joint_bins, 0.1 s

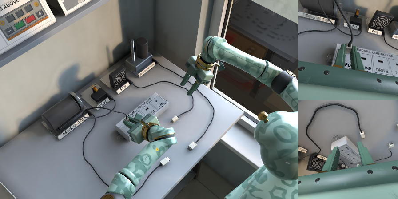R joints 79 29 -51 80 117 -108 -3, 607 -125 114, 10 46 -88, -98 18 -2, 44. L joints 82 33 -86 109 41 -101 -60, 633 143 84, 88 13 -46, 15 -99 0, 13. Torso joints 260. Base. Camera 25 479 1162, 48 -34 -81, -60 -80 -1

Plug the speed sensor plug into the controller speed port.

128 128 128 128 128 128 128 101 126 126 127 126 126 125 130 0 128 128 128 128
